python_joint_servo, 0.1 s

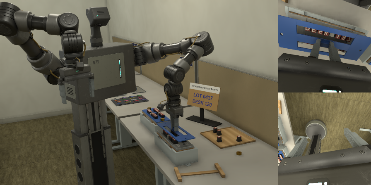R joints -29 140 48 121 -71 39 161, 420 -319 429, 0 0 -100, 0 -100 0, 110. L joints 104 27 -126 129 -59 -8 -102, 394 210 142, 0 0 -100, -95 31 0, 25. Torso joints 836. Base. Camera 1523 -853 750, -77 58 -26, 61 79 -6
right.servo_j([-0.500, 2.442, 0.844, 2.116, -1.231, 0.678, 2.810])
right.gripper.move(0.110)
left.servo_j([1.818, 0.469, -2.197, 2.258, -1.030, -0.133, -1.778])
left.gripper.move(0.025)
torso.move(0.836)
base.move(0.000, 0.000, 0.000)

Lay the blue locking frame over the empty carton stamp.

right.servo_j([-0.502, 2.441, 0.845, 2.118, -1.229, 0.675, 2.812])
left.servo_j([1.771, 0.484, -2.173, 2.280, -1.064, -0.180, -1.801])
left.gripper.move(0.016)
torso.move(0.837)
